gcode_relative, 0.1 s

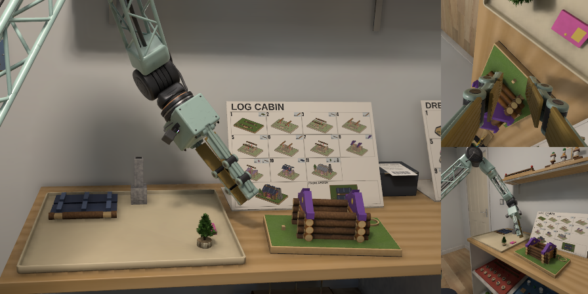R 562 -558 925, -37 -58 -73, 81 17 -55, 40. Base. Camera -664 -278 1355, 95 -17 -25, -17 -98 3

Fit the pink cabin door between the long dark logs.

G91 G1 X0.8 Y3.0 Z-0.2 A-0.3 B-2.1 C-3.5 S40.2
